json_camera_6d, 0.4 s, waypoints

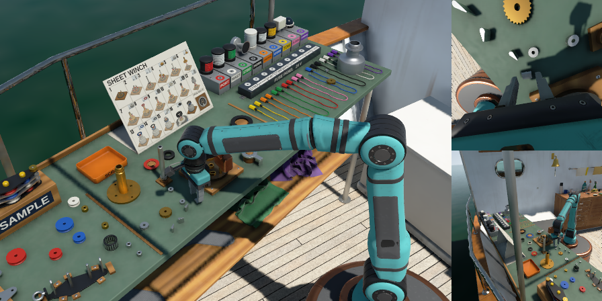R -98 147 1590, 1 77 64, -56 -53 64, 36. Base. Camera 1168, 0 -77 -64
{"arm": {"position": [-0.098, 0.147, 1.590], "rotation": [-0.827, 0.364, -0.427, -0.562, -0.527, 0.638], "gripper": 0.036}, "base": [0.000, 0.000, 0.000]}

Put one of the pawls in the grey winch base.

{"arm": {"position": [-0.098, 0.138, 1.587], "rotation": [-0.432, 0.579, -0.691, -0.902, -0.272, 0.336], "gripper": 0.036}, "base": [0.000, 0.000, 0.000]}
